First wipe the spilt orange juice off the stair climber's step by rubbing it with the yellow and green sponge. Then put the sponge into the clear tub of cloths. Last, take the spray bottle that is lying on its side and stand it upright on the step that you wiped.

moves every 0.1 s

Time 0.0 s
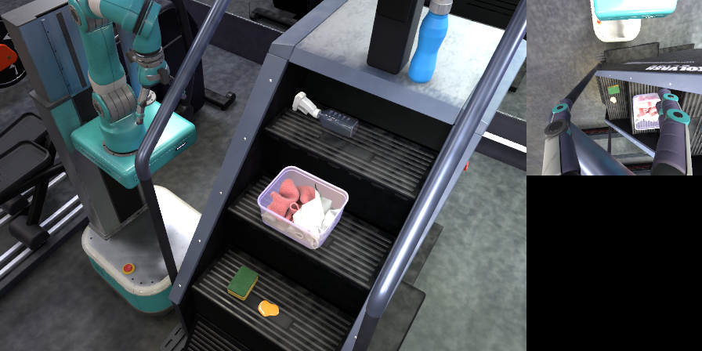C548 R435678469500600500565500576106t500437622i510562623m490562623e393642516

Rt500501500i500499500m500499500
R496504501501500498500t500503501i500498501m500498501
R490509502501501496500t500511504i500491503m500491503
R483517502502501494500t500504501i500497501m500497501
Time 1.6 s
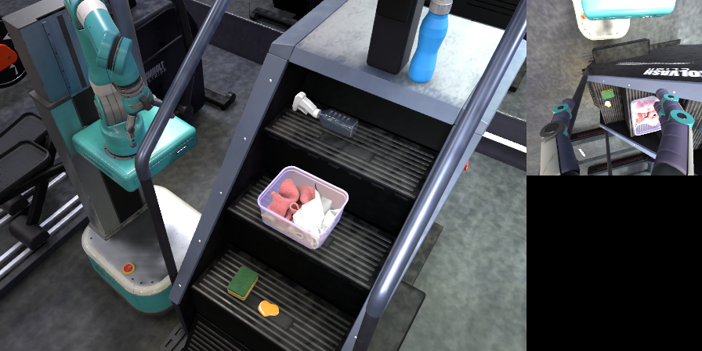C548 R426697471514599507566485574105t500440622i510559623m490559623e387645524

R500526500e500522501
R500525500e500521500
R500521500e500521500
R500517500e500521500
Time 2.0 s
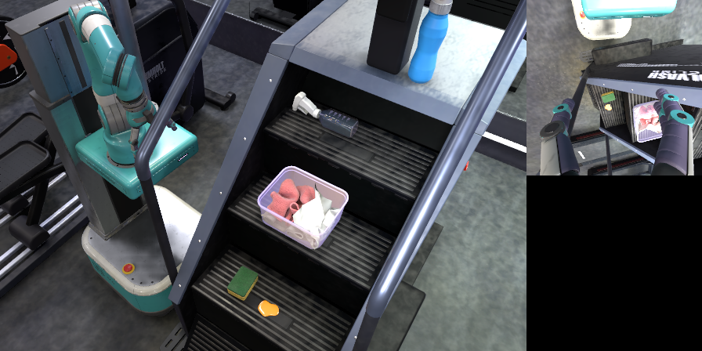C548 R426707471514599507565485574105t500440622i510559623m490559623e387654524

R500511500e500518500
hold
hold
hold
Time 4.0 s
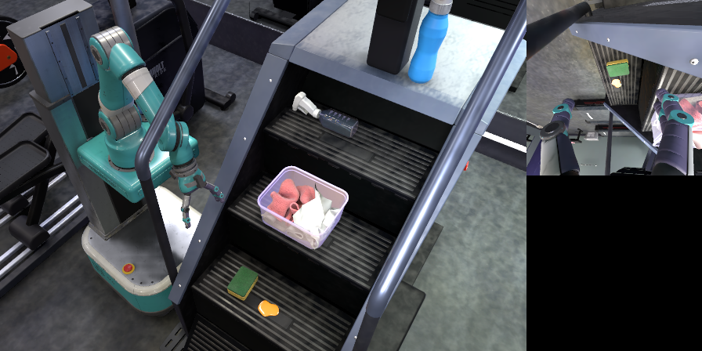C548 R457751446527591469565507576105t500440622i510559623m490559623e403662505

R526538473498499503500
R526539474500498503500
R525540475501498503500
R525541476502497504500
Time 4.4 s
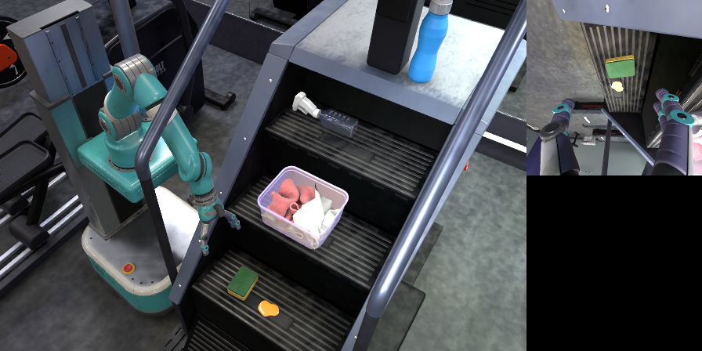C548 R467768435523593471562509578105t500440622i510559623m490559623e417672491

R524543479504497503500
R523543481506497502500
R519541484508497501500
R516537487508498500500
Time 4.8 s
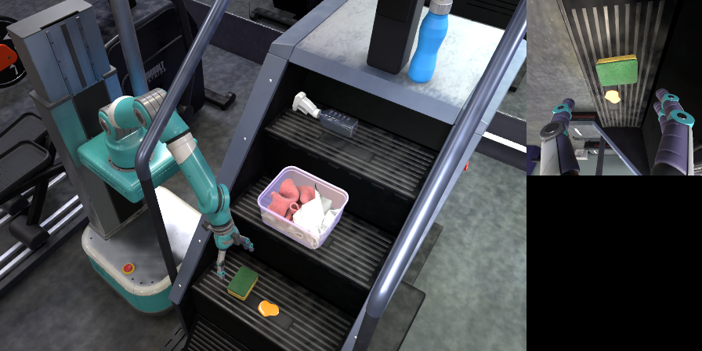C548 R476785428521596481559503581105t500440622i510559623m490559623e429688478

R511529491507499498500
R507520494505499498500
R503510497
hold
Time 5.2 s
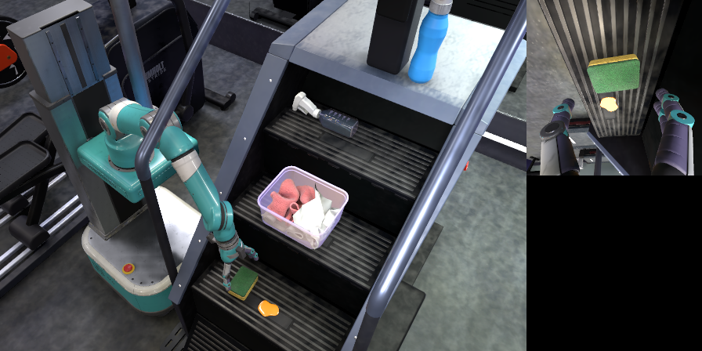C548 R479793426522597487558498581105t500440622i510559623m490559623e432698473

hold
R500500500
R501501500
R501507500
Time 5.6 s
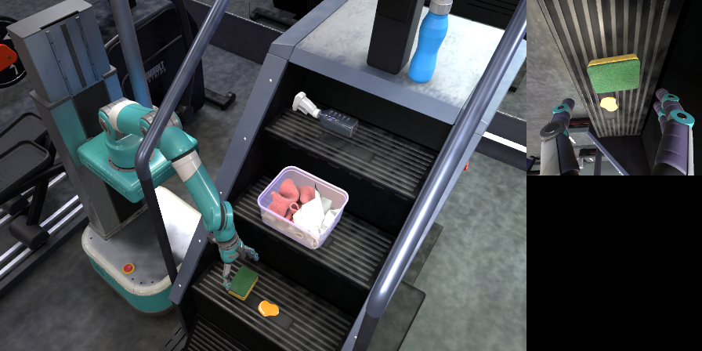C548 R479793426522597487558498581105t500440622i510559623m490559623e432698473

R502515500
R502520500
R503523500
R503523499
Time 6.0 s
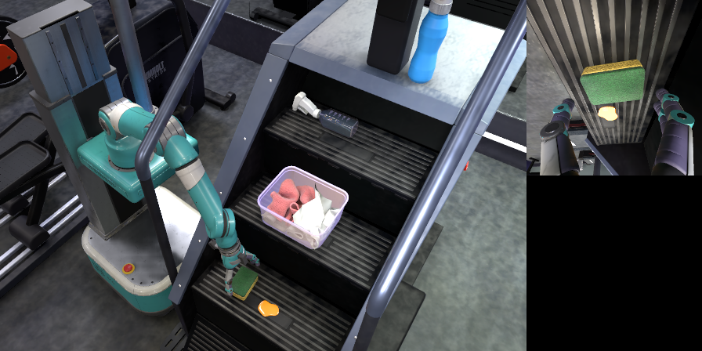C548 R480802426522597487558498581105t500440622i510559623m490559623e434703471

R503522499501500500500
R502517500
R501511500500501499500
R501505500
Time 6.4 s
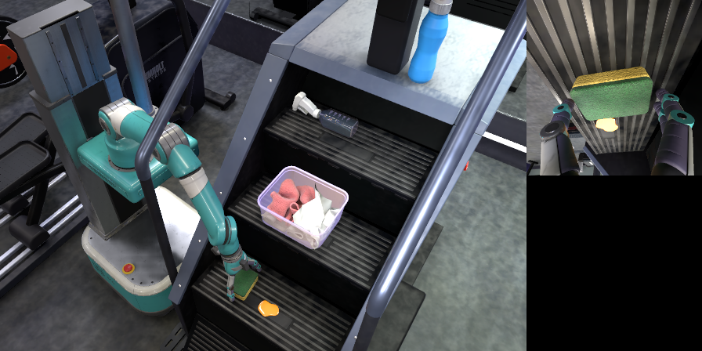C548 R481808426523597488559497581105t500440622i510559623m490559623e435709469

R500502500
hold
hold
Rt500500499i500497500
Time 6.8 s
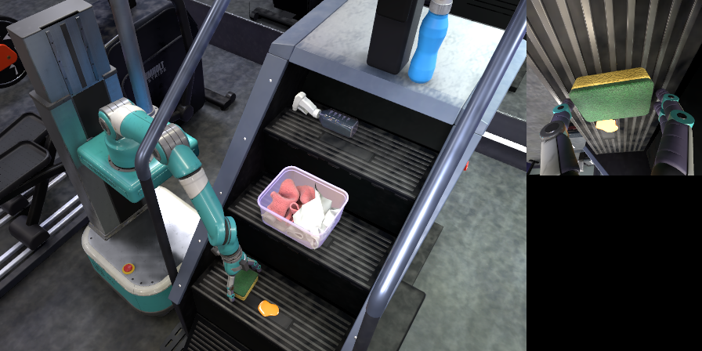C548 R481808426523597487559497581105t500440622i510559623m490559623e435709469

Ri500495501
Ri500495501
Rt500502500i500495501
Rt500503500
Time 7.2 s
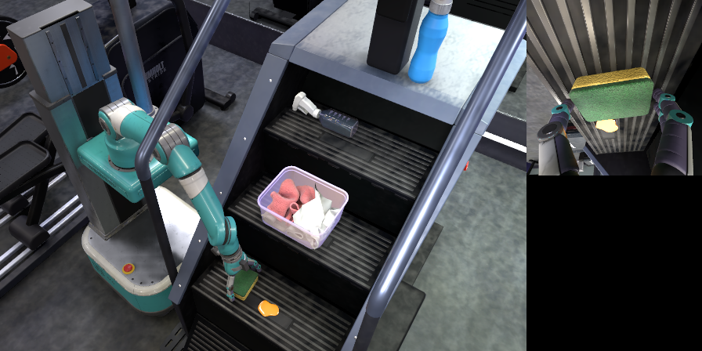C548 R481808426523597487559497581101t500441622i510553624m490559623e435709469

Ri500497500
Rt500503501i500497500
Rt500504501i500497500
Ri500497500
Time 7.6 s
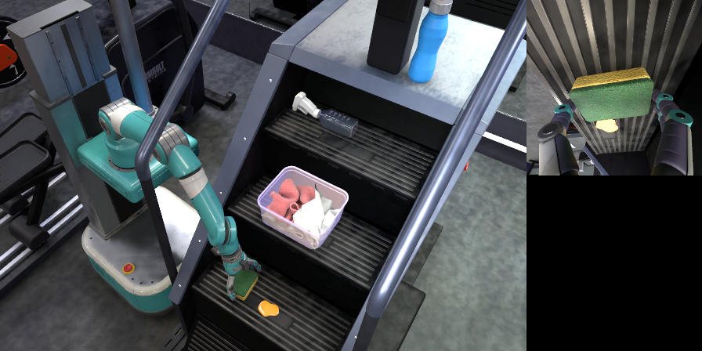C548 R481808426523597487559497581095t500445622i510550624m490559623e435709469

Ri500497499
Rt500502500
Rt500502500i500497499
Rt500502500i500497500
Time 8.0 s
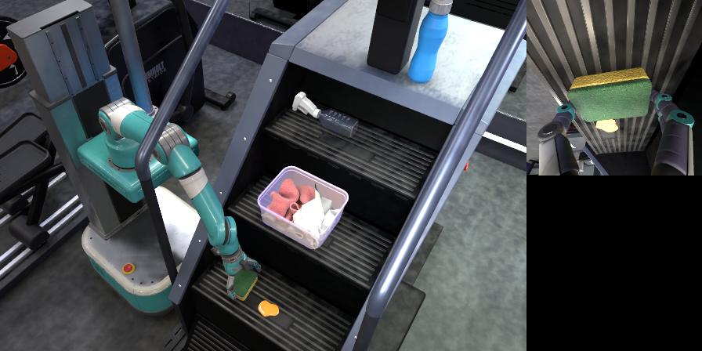C548 R481808426523597487559497581091t500448623i510547623m490559623e435709469

Rt500503500
R501497499
R504489496t500503500
R507485493499502499500t500503500
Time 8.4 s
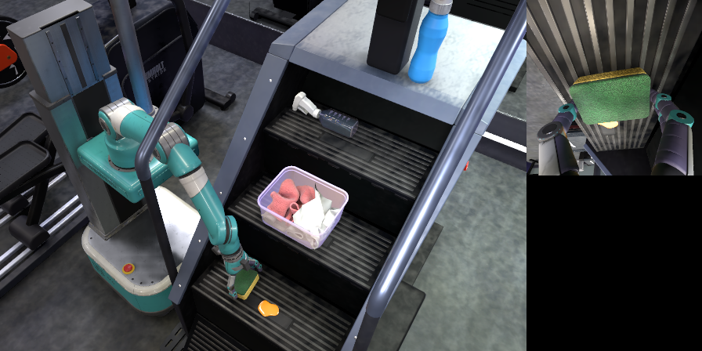C548 R482805425523596487559497581088t500450623i510546623m490559623e435709470

R510487490498504498500t500503500
R514491486498507497500t500503500
R517496482497508497500t500503500
R519499479497509496500t500503500
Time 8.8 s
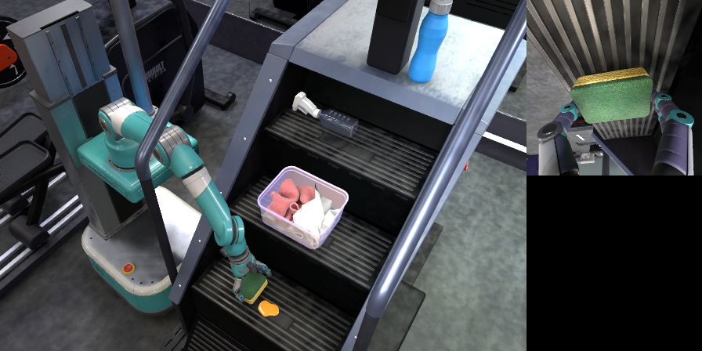C548 R488802418525595481567497575086t500452622i510546623m490559623e436711469

R520500479496510495500t500503500
R520500479496510495500t500503500
R520500480496509496500
R517502482497506497500
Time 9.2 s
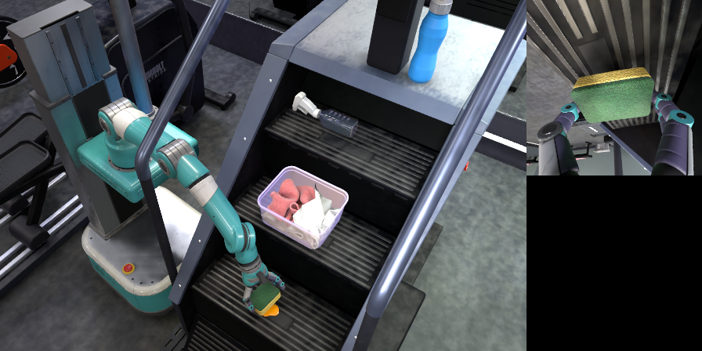C548 R497802410528592473576496565085t500454622i510546623m490559623e439722469

R512507487498503498500
R507512492
R504517496
R501517499
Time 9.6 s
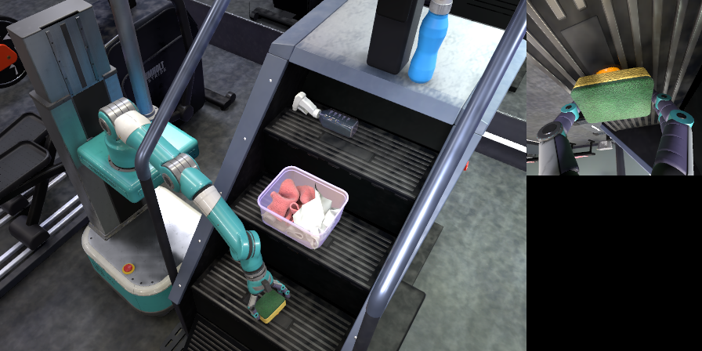C548 R499808407528592472577496564085t500454622i510546623m490559623e440735468

R500510500
R500503500
hold
hold
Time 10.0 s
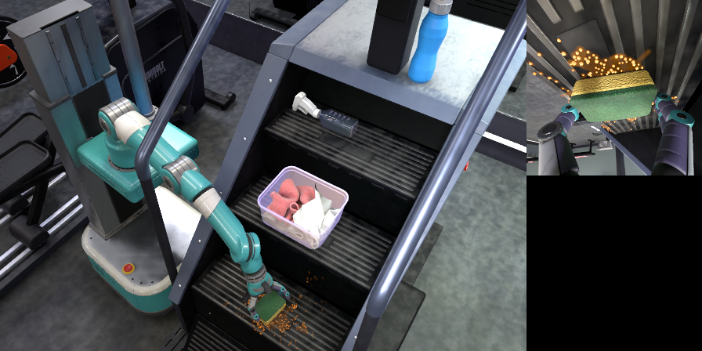C548 R499809407529592472577496564085t500454622i510547623m490559623e440737468

hold
hold
hold
hold
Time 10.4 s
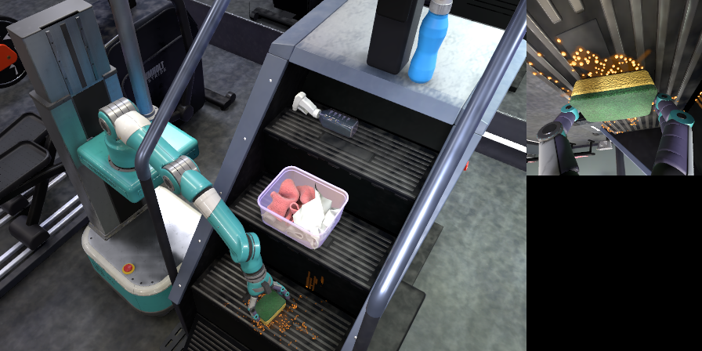C548 R499809407529592472577496564085t500454622i510547623m490559623e440737468

hold
hold
R509501500496500496500
R518501499493501492500
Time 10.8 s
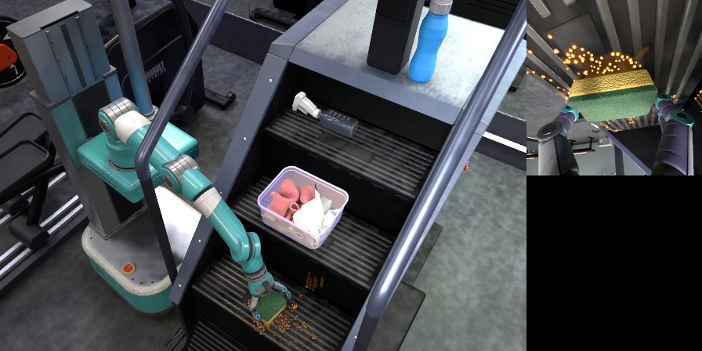C548 R502809407532589468577495564085t500454622i510546623m490559623e440737468

R525501499490501490500
R527502498489500489500
R525501498490500490500
R519500497492500492500t500502500
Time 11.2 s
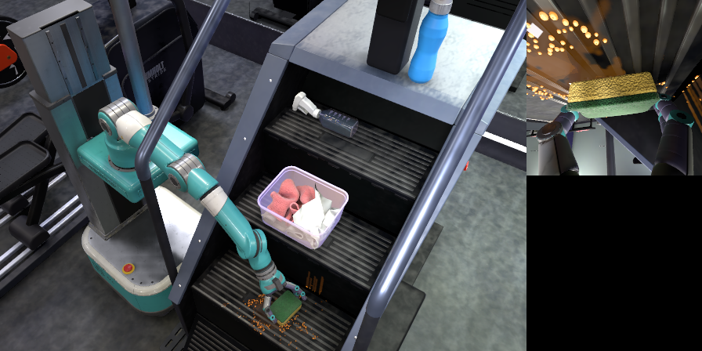C548 R512809406543579456576494564085t500454622i510546623m490559623e443738471

R510501494494500494500
R503501490496500496500
R494501484496500496500
R487500479496500496500
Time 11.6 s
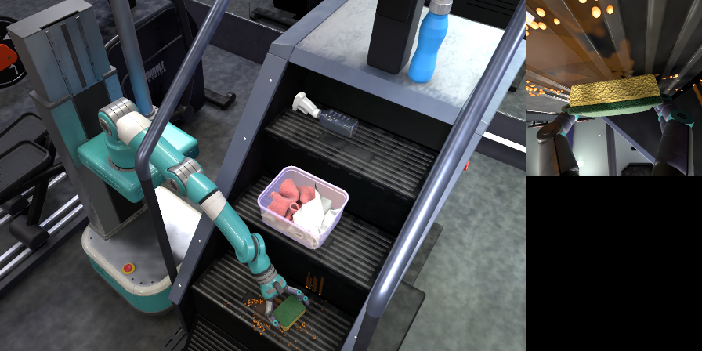C548 R512809401548573451576493565084t500454622i510547623m490559623e442743471

R483501476497500497500
R483501477
R485500482
R486500488501501501500
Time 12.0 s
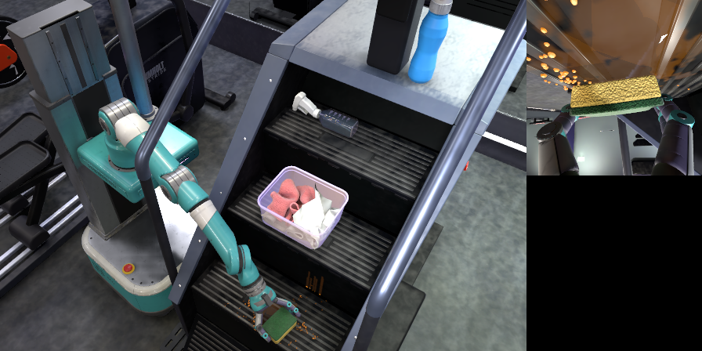C548 R506809392550571450576493565084t500455622i510547623m490559623e437746467

R487500495503501503500
R485500502505502505500
R482499509508502508500
R480499514512503511500
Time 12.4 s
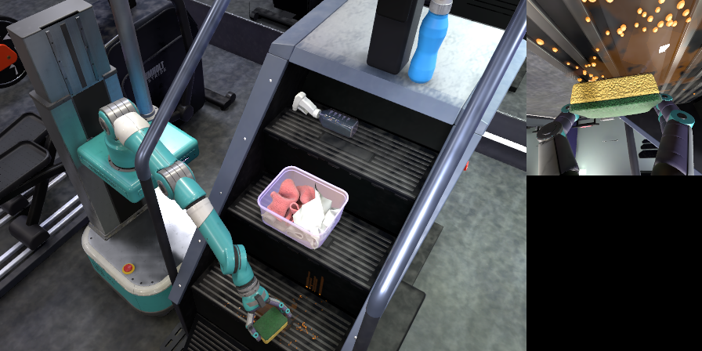C548 R499809394542580456578494562084t500454622i510547623m490559623e436739465

R479500515514503513500
R478500515514503513500
R477499516512504510500
R476500518509504508500
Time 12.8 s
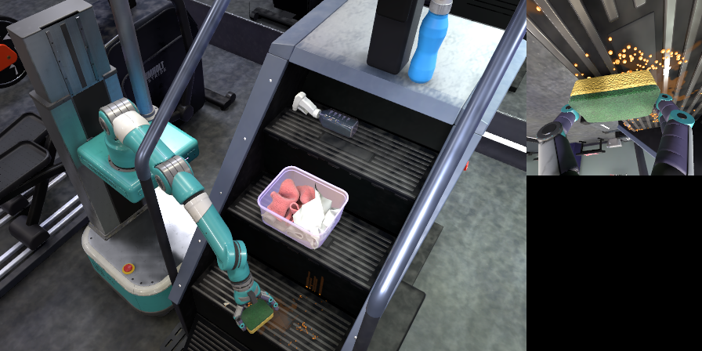C548 R489810401526592470582495557084t500454622i510547623m490559623e436733464

R476500518505503505500
R476500518502503502500
R478500517501503501500
R482500515501503500500
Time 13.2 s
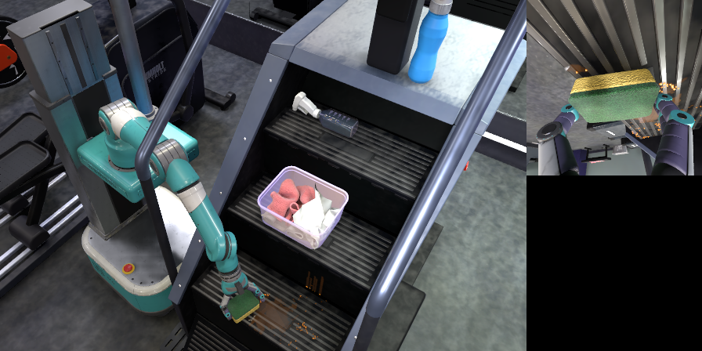C548 R479810408522593471585496553084t500454622i510547623m490559623e434718465

R490500512501506500500
R497500510500509500500
R507501509500513501500
R514500507500516501500
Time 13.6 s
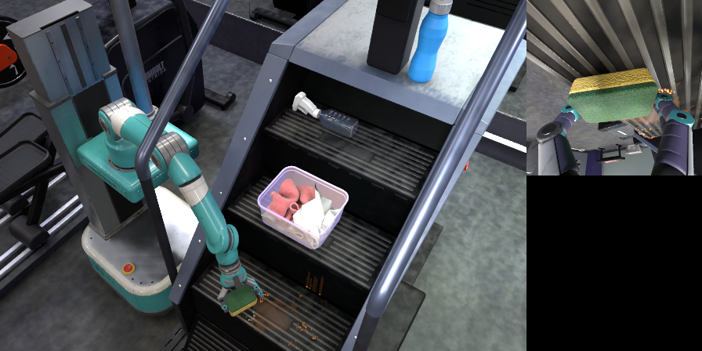C548 R480810412517593469592496540084t500454622i510547623m490559623e435714467

R519500507500518500500
R520500507500519500500
R520500506500519500500
R519501505500517500500
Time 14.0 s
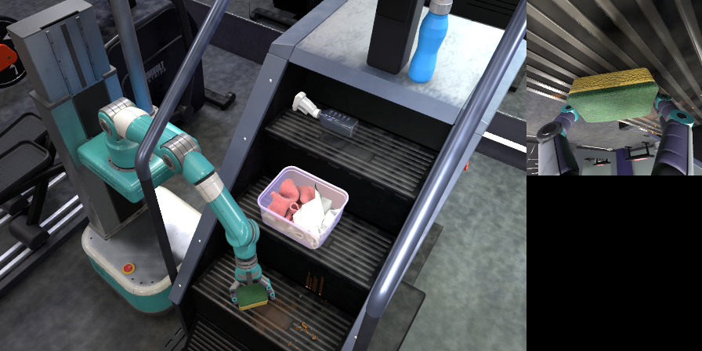C548 R487810415508593465599497514084t500454622i510546623m490559623e441720471

R515501504500514500500
R511500503500510500500
R505500502
R502500501
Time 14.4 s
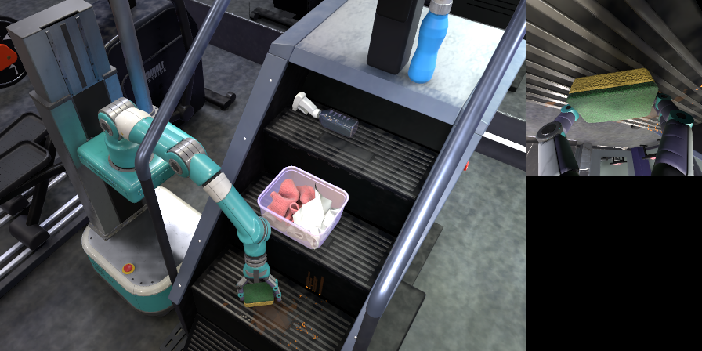C548 R491810416504593464600497502084t500454622i510546623m490559623e444726474

hold
hold
Rt500485500i500513500m500498500
Rt500483499i500515499
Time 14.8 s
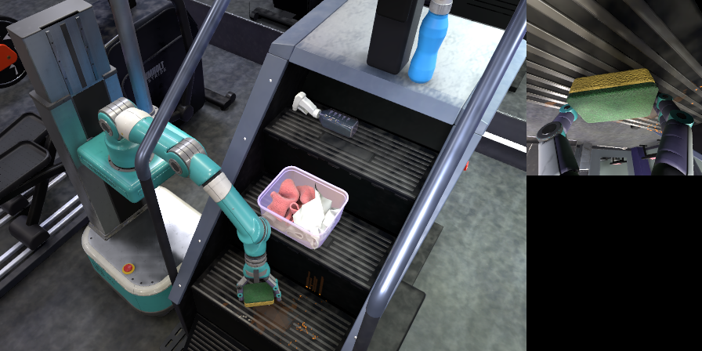C548 R491810416504593464600497502094t500447623i510553624m490558623e444726474

Rt500485499i500513499
Rt500497499i500503499
Rt500502500i500499500
hold
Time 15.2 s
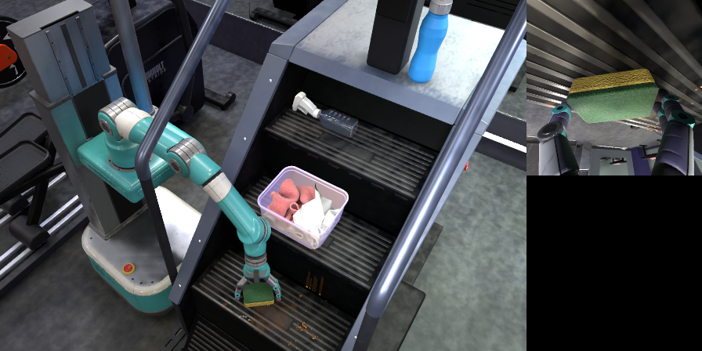C548 R491810416504593464600497502104t500440622i510559623m490557623e444726474

R499495499500501500500i500499500
R497486497
R496481496501504498500
R495482497503508497500
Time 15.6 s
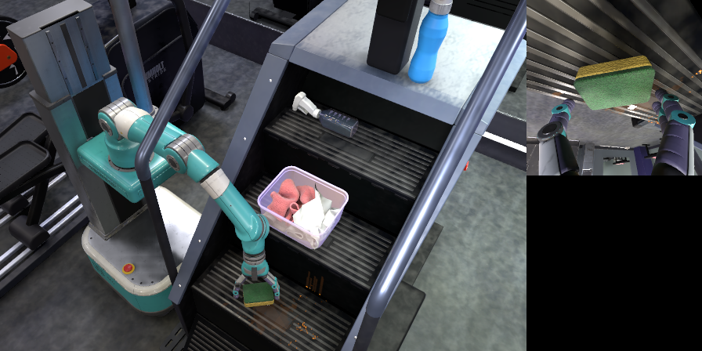C548 R490804415504594465600495498103t500441622i510558623m490557623e444722473

R495485498506513495500
R496487499508518493500
R496489500509521492500
R496490501510524491500
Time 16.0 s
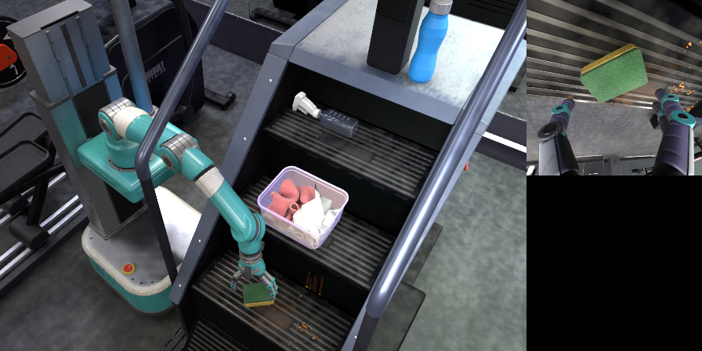C548 R488799415506597475595487471103t500441622i510558623m490557623e441719471

R495490501511526491500
R496490502512526491500
R496491501512525491500
R496491501511525491500
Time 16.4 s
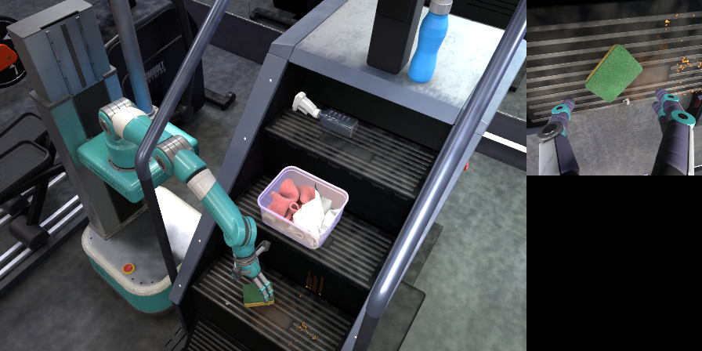C548 R487795415512599488575483435103t500441622i510558623m490557623e438718468

R496491501512526491500
R496491501512526491500
R496492500512524492500
R497492500511522492500
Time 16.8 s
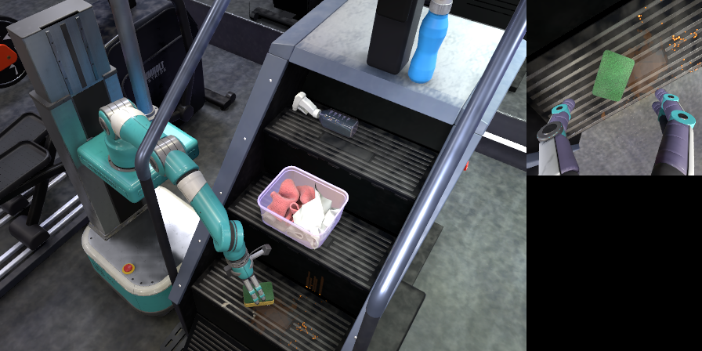C548 R485791416522598499544489411103t500441622i510558623m490557623e434716466

R498494500509519494500
R498496500507514496500
R499497500505509497500
hold
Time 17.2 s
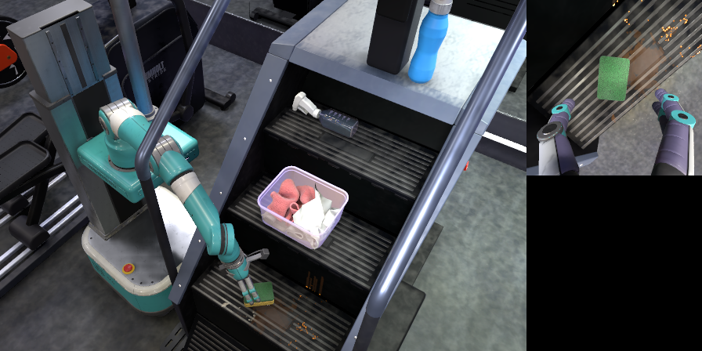C548 R485789416528596503526496404103t500441622i510558623m490557623e432714464

hold
hold
R500503500
R500509500e500509500
